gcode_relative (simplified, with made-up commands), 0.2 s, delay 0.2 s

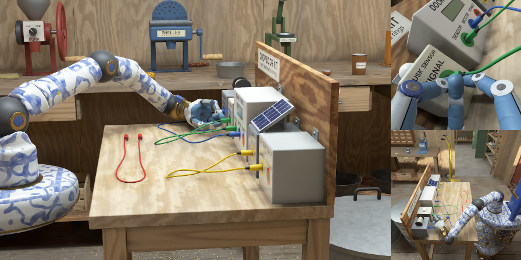R 652 172 48, 51 -86 -2, -12 -5 -99, 11, tips 0 -7 143, 13 9 147, 16 -9 127. Base. Camera 303 -1696 474, 14 96 -23, 99 -15 -1

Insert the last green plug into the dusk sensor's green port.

G91 G1 X5.7 Y0.6 Z-0.8 A0.0 B0.0 C0.0 S0.0
M100 (thumb) 0.0 -6.9 4.8
M100 (index) 8.9 5.3 8.2
M100 (middle) -5.6 3.1 4.2
M100 (base) -0.3 -0.1 0.0
